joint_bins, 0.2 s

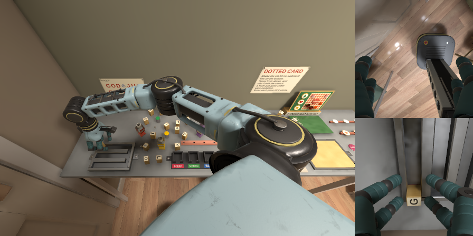R joints 78 11 -92 60 81 -77 -83, 559 -39 51, 3 3 -100, -69 72 0, 32, tips 19 -24 131, 19 24 131, -19 23 131, -19 -24 131. L joints 148 82 -116 141 119 -103 151, 282 259 297, 0 0 -100, 0 -100 0, 112, tips 19 66 131, 19 -66 131, -19 -66 131, -19 66 131. Torso joints 700. Base. Head -46 50. Camera 108 -53 596, 45 -46 -77, -71 -70 0

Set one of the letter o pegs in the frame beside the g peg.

131 136 131 148 129 113 191 73 128 128 128 128 128 128 128 128 128 128 128 128 128 128 128 128 128 128 128 255 128 128 128 128 128 128 128 128 128 128 128 128 128 128 128 128 128 128
